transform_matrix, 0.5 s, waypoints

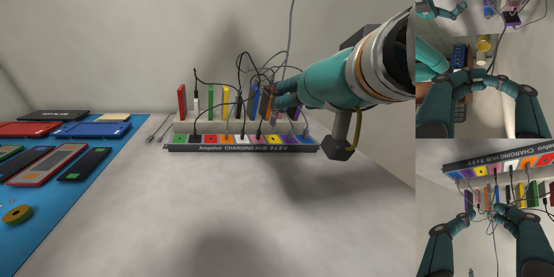R 452 -168 171, 86 -16 -49, 19 98 1, 32, tips 0 -25 145, 12 24 146, -12 24 147. L 511 -187 432, 0 -65 -76, 99 -9 8, 0, tips 0 6 129, 12 -5 130, -12 -4 130. Base. Head 0 33. Camera 197 0 258, 84 0 -54, 0 -100 0
right matrix: -0.484 0.186 0.855 0.452 0.099 0.982 -0.158 -0.168 -0.870 0.008 -0.494 0.171; gripper: 0.032; thumb: 0.000 -0.025 0.145; index: 0.012 0.024 0.146; middle: -0.012 0.024 0.147
left matrix: 0.122 0.993 0.003 0.511 0.755 -0.091 -0.649 -0.187 -0.644 0.081 -0.761 0.432; gripper: 0.000; thumb: 0.000 0.006 0.129; index: 0.012 -0.005 0.130; middle: -0.012 -0.004 0.130
base: 0.000 0.000 0.000
head: -0.001 0.576

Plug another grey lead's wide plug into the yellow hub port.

right index: 0.012 0.023 0.147
left thumb: 0.000 -0.001 0.125; index: 0.012 0.001 0.127; middle: -0.012 0.000 0.128
head: -0.002 0.575
